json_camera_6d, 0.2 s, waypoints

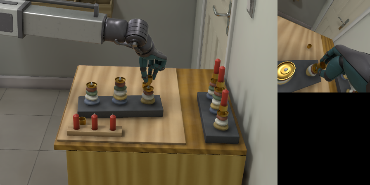R 36 -54 1615, -3 88 48, 55 -38 75, 19, tips 15 29 122, 24 64 122, 6 63 123, -8 29 64, -17 31 56. Base. Camera 1667, 3 -88 -48
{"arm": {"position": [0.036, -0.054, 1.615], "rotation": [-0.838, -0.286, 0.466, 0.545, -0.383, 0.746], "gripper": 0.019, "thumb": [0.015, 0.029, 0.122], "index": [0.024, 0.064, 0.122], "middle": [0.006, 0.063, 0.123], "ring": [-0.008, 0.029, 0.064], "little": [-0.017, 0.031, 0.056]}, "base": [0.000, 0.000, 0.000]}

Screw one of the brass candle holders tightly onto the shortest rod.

{"arm": {"position": [0.036, -0.051, 1.617], "rotation": [-0.838, -0.251, 0.484, 0.545, -0.389, 0.742], "gripper": 0.005, "thumb": [0.018, 0.050, 0.114], "index": [0.022, 0.054, 0.120], "middle": [0.006, 0.051, 0.118], "ring": [-0.008, 0.029, 0.064], "little": [-0.016, 0.031, 0.057]}, "base": [0.000, 0.000, 0.000]}
